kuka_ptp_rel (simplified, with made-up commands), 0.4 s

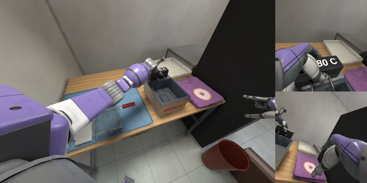R joints 28 41 5 86 94 -48 -47, 558 -327 255, 52 40 -75, 69 32 65, 55, tips 15 -2 126, 16 92 127, 6 44 73, -10 40 65. L joints 66 14 -37 51 14 -46 85, 738 151 206, 47 -48 -74, -71 -70 0, 49, tips 15 -13 125, 21 -77 126, 4 -78 126, -13 -78 122. Torso joints 525. Base. Head 26 45. Camera 95 35 613, 64 31 -71, 43 -90 0

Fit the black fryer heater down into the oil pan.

R: PTP_REL {A1 2.76, A2 -2.34, A3 -9.70, A4 9.05, A5 -7.16, A6 -1.30, A7 -1.17}
R: GRIP(65.3)
R: SET_thumb({thumb_x 0.1, thumb_y -8.0, thumb_z -1.3})
R: SET_index({index_x 0.0, index_y 7.6, index_z -1.5})
R: SET_middle({middle_x 0.0, middle_y -0.5, middle_z 1.9})
R: SET_ring({ring_x 0.0, ring_y 0.0, ring_z 1.3})
L: PTP_REL {A1 0.05, A2 1.05, A3 0.53, A4 3.13, A5 0.63, A6 -2.70, A7 -0.37}
L: GRIP(62.8)
L: SET_thumb({thumb_x -0.1, thumb_y 9.0, thumb_z 0.1})
L: SET_index({index_x 0.0, index_y -9.7, index_z 0.2})
L: SET_middle({middle_x -0.1, middle_y -8.5, middle_z 0.2})
L: SET_ring({ring_x -0.1, ring_y -8.7, ring_z 0.1})
